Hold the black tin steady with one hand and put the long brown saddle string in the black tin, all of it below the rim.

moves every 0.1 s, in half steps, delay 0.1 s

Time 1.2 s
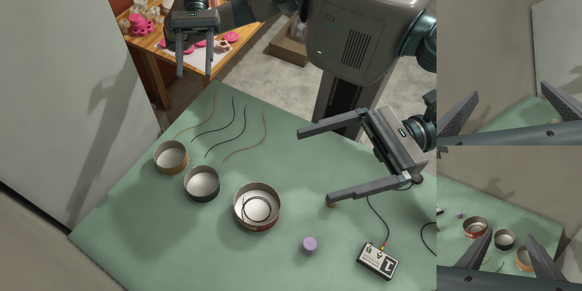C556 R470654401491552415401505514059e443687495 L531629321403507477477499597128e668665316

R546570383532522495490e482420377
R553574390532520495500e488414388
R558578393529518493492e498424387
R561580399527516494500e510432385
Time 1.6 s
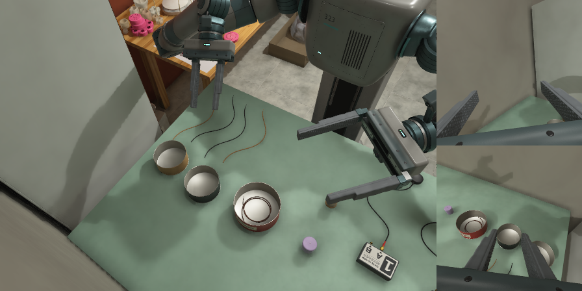C556 R478666382484567427404505526041e441674476 L531629321403507477477499597128e668665316

R565584400525516494493e521444379
R569584404526516496500e527446378
R572586407524516496492e538462374
R575586411524514496500e545462377
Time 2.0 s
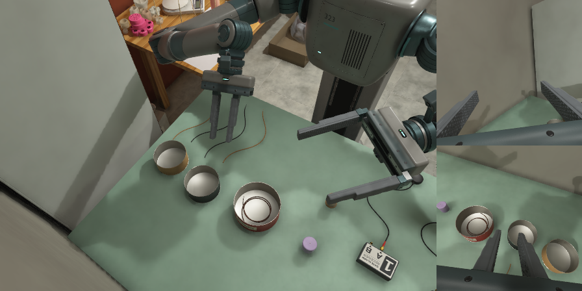C556 R489679366480577440407503535026e445665456 L531629321403507477477498597128e668665316

R577586414521514494494e553478380
R574582417519512495500e562496384
R569576426517512495500e566512394
R555560442513508496500
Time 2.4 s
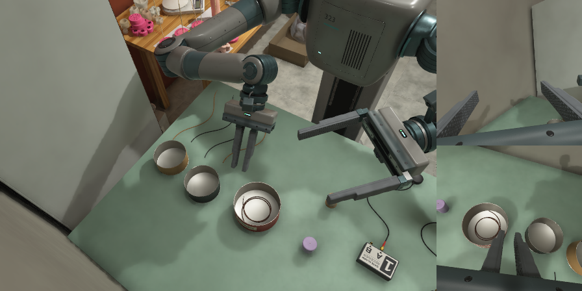C556 R500693352478584451410501543020e454663437 L532629320403507477477498597128e668665316

R540542461510506496500
R523522480
R511508492502502500497
R504502499500500500500
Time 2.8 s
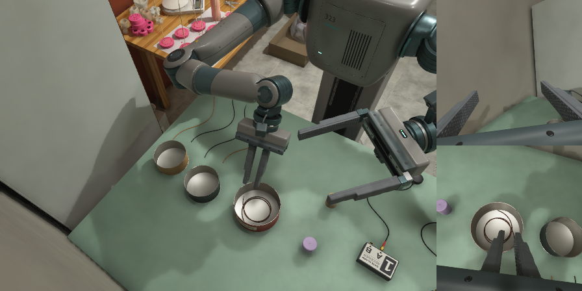C556 R505699347477587456411500545017e459664430 L532629321403507477477498597128e668665316

hold
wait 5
R499496506
hold
hold
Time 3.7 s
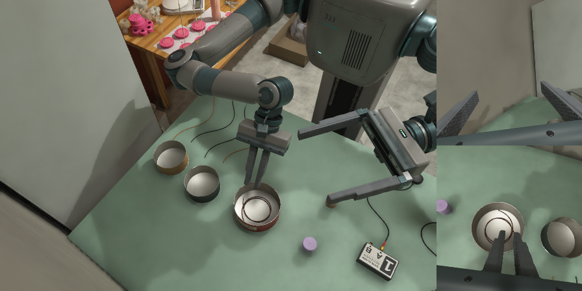C556 R505699347477587455411500545017e459664430 L532629320403507477477498597128e668665316

hold
hold
R493510483
R484524464
R477548445
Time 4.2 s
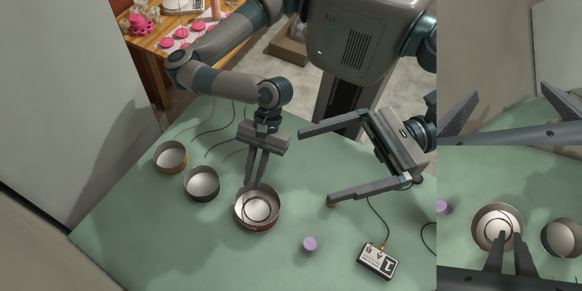C556 R504700344477587455411500545017e460665430 L532629321403507477477498597128e668665316

R472566442
R475576456
R478576477
R483564495
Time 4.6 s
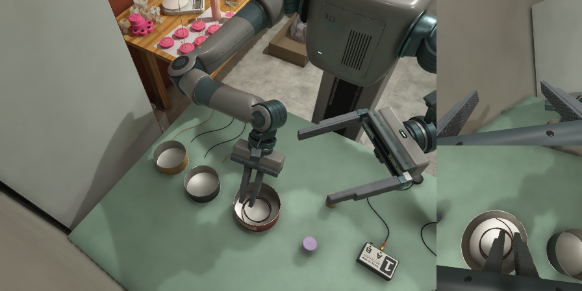C556 R500712336478587456411500545017e462671429 L532629320403507477477498597128e668665316

R484546503
R488526504
hold
R498502502
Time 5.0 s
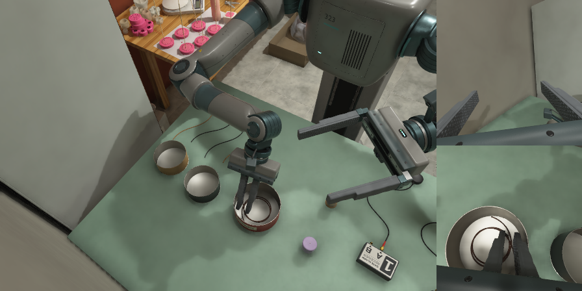C556 R498718336477587456411500545017e461675431 L532629321403507477477498597128e668665316

hold
hold
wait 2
R500502502
R500504502
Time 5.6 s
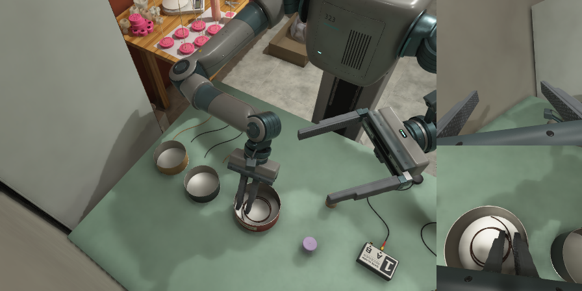C556 R498718336477587455411500545017e461675431 L532629321403507477477498597128e668665316

R500506502
R501506504
R501506504
R499508504
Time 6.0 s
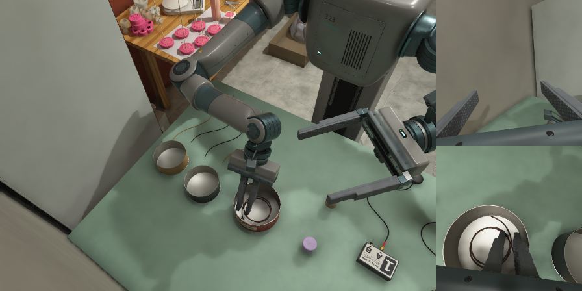C556 R498719336477587455411500545017e461676431 L532629321403507477477498597128e668665316

R498508502
R500498502
hold
hold
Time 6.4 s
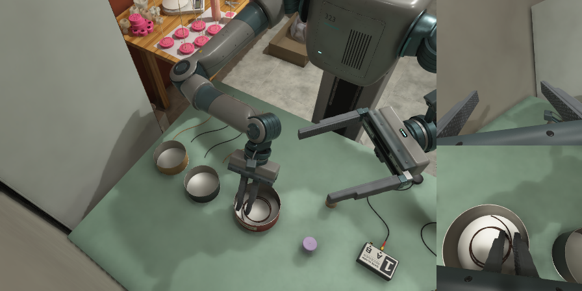C556 R498719336477587455411500545017e461676431 L532629321403507477477498597128e668665316

hold
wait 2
R499498504500500500483
hold
hold
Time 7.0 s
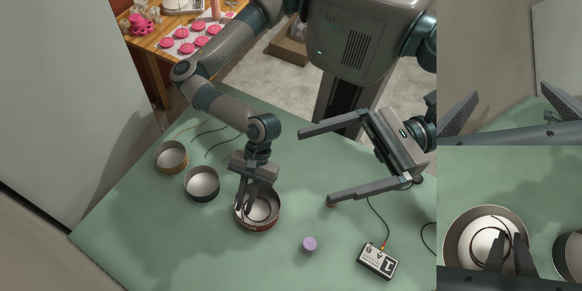C556 R498719336477587456411500545002e461676431 L532629321403507477477498597128e668665316

hold
R500496502
R504482501
R512460500
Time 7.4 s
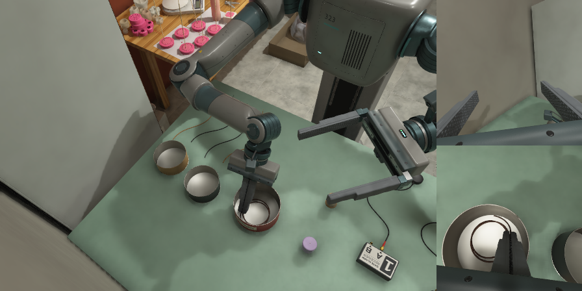C556 R498719336477587456411500545002e461675431 L532629321403507477477498597128e668665316

R518432501
R522410500498500500500
R517392503498496500500
R509380507500488500500 L499500504
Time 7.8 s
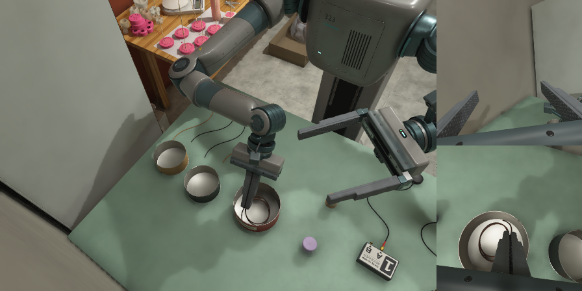C556 R501706336478586455411500545002e462669428 L532629320403507477477498597128e668665316

R498372511500482500500 L490516502499502496500
R488368516500476500500 L478538502499506492500
R470384527500472500500 L460568501500510486500
R452406538500466500500 L444596503501514482500
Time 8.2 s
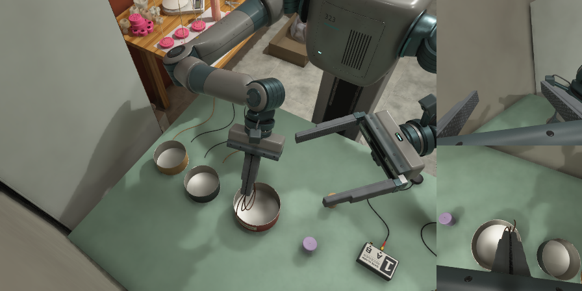C556 R500686338483586453406500534002e459657430 L529634320403510480480499598128e667666315

R431440550500464498500 L431614509500516478500
R420470558500464498500 L422622519500516474500
R413492561500464498500 L420622529500516474500
R413504563500464500500 L419618539500518474500
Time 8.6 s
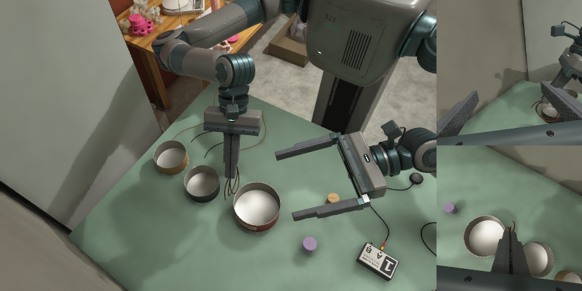C556 R488679346493586450401500514002e449655444 L517653322403523489489501599128e659670314

R413508561500466500500 L419616550500518474500e409528490
R417510560500468500500 L419612560499518472500e399528492
R427508552500472500500 L418606570499518470500e390522494
R442508542500478500500 L419600576499520470500e384520499
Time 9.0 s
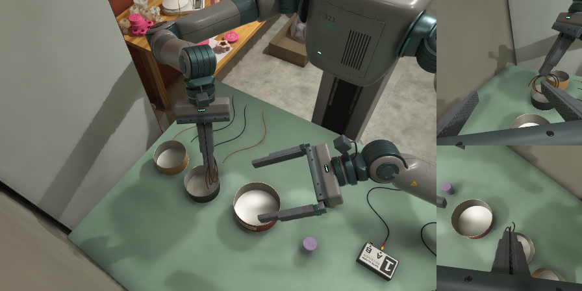C556 R475681355503587450400501496002e443658460 L503672330407538499499502600128e644675312

R464502528 L420596584499520472500e383516503
L421590588499518472500
L425582589500518474500
L430574590500516476500
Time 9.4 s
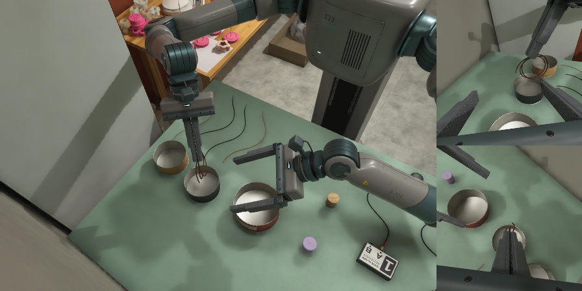C556 R470681358505587450400500490002e441659465 L490687344415552508510501599128e625677313

L444560578499514480500
L457544562500510486500
R502498502 L476526538
L489512520
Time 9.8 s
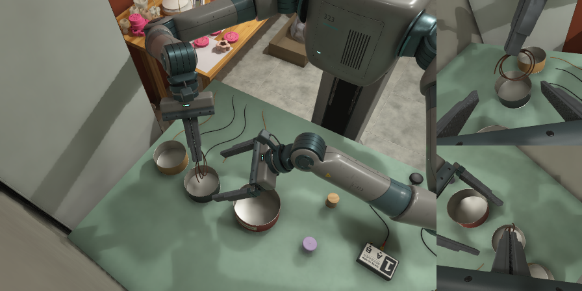C556 R470682358505587450400500490002e441659465 L482696354421559514517500599128e612678315

L499504506500500498500
hold
hold
L500498502
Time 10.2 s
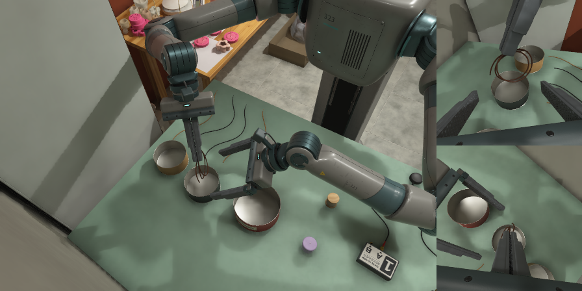C556 R470682358505587450400500490002e441659465 L481697355421560514517500599128e611678315

hold
hold
R504498499 L502496502
hold
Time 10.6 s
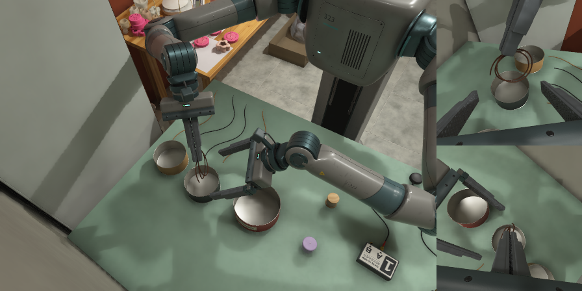C556 R470682358505587450400500490002e441659465 L481697355421560514517500599128e610678315

L503496504
hold
L502496502
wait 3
L487516504
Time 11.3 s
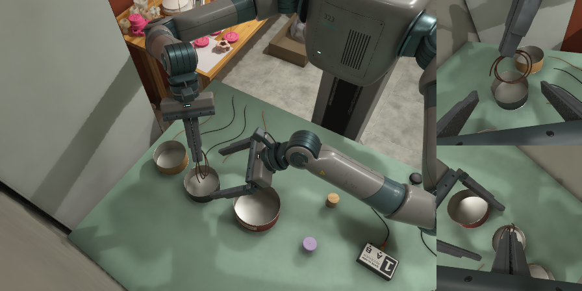C556 R470682358505587450400500490002e441659464 L481696355421560514517500599128e610677315

L471536507
L449562510
L437574510500500500495
L437572510
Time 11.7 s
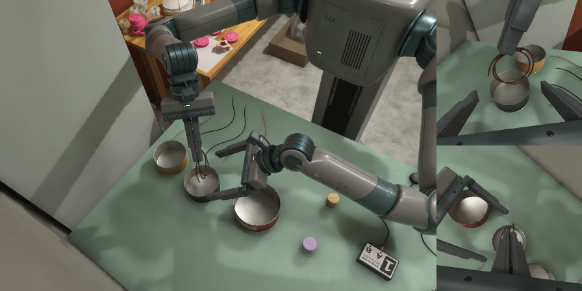C556 R470682358505587450400500490002e441659464 L476703356421560514517500599128e605682318

L445562509500500500497
L457546509e464534526
R504498501 L467534507
L479522506
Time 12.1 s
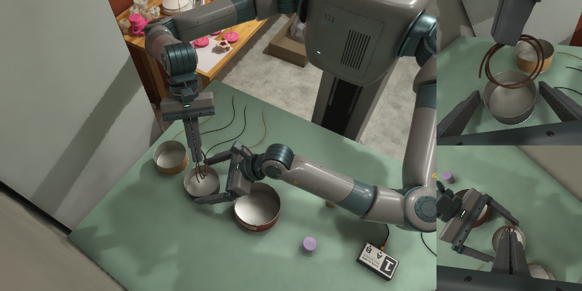C556 R470682358505587450400500490002e441659464 L467713357422561514518500598120e599687322

hold
hold
L502498502500500502480
hold
